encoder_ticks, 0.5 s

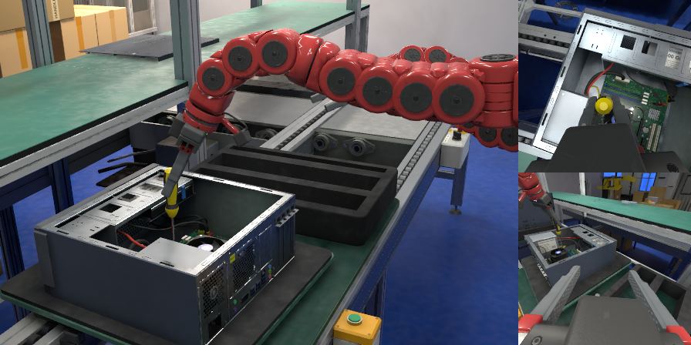R joints 30 11 -1 25 64 -30 -43, 701 -183 1127, 70 64 -32, 67 -74 -4, 80. L joints 0 28 5 6 -4 -27 10, 830 277 1074, 42 15 -90, 32 -95 0, 23. Torso joints 780. Camera 238 1120 1518, 40 -83 -38, -90 -43 -1
2392,2172,2041,2330,2773,1705,1556,80,2044,2367,2100,2115,2005,1738,2160,23,780

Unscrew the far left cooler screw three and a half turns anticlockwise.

2390,2173,2041,2329,2772,1706,1556,80,2033,2405,2071,2047,1848,1774,2545,0,780
